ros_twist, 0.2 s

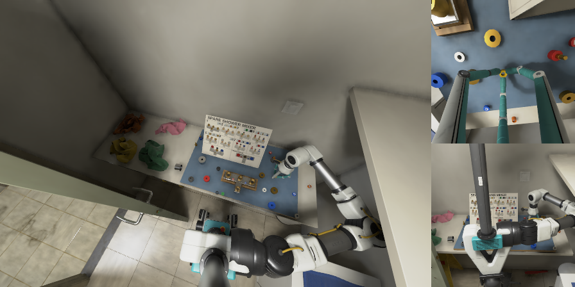R 447 -342 906, 0 0 -100, 68 -73 0, 14, tips 0 -13 199, 12 6 199, -12 7 199. Base. Camera 92 0 1832, 50 8 -86, 15 -99 -1

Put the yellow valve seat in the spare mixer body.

twist: {linear: {x: -0.011, y: 0.035, z: 0.114}, angular: {x: -0.04, y: 0.00, z: -0.79}}
gripper: {position: 0.000}
thumb: {thumb_x: 0.000, thumb_y: 0.000, thumb_z: 0.000}
index: {index_x: 0.000, index_y: 0.000, index_z: 0.000}
middle: {middle_x: 0.000, middle_y: 0.000, middle_z: 0.000}
cmd_vel: {linear: {x: 0.000, y: 0.000}, angular: {z: 0.00}}
